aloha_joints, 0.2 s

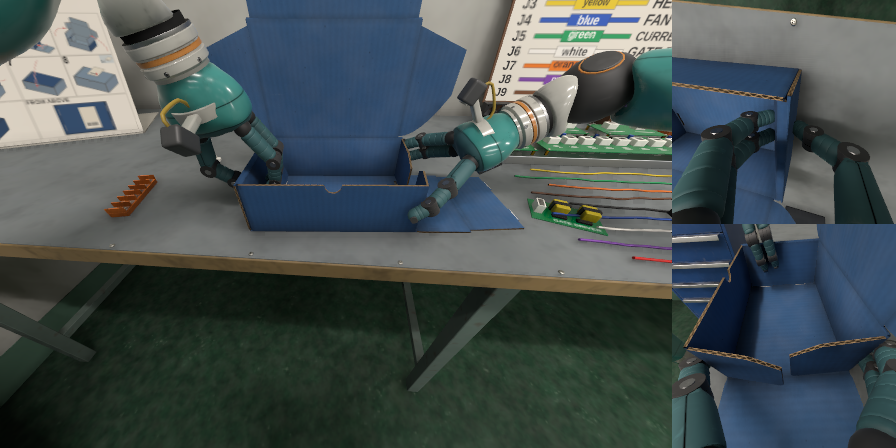R joints 51 52 -48 83 121 -56 13, 495 -103 839, 1 85 -53, 100 -1 -1, 126, tips 0 -83 140, 12 89 136, -12 86 138. L joints 51 38 -34 109 53 -95 -33, 473 114 848, 20 -21 -96, 2 98 -21, 15, tips 0 17 144, 12 -16 146, -12 -15 145. Torso joints 467. Base. Head 0 42. Camera 191 0 1023, 74 0 -67, 0 -100 0
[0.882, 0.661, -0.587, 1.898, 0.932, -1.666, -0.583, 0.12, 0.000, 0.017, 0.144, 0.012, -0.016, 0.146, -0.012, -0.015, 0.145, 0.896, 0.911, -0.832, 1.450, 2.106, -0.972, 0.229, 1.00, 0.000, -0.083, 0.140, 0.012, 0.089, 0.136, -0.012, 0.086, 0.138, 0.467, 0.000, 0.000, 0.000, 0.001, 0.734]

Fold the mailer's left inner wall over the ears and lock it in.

[0.842, 0.672, -0.551, 1.899, 0.960, -1.612, -0.611, 0.00, 0.000, 0.002, 0.138, 0.012, -0.003, 0.141, -0.012, -0.003, 0.141, 0.898, 0.908, -0.832, 1.442, 2.109, -0.981, 0.223, 1.00, 0.000, -0.076, 0.144, 0.012, 0.083, 0.140, -0.012, 0.076, 0.143, 0.467, 0.000, 0.000, 0.000, 0.002, 0.734]
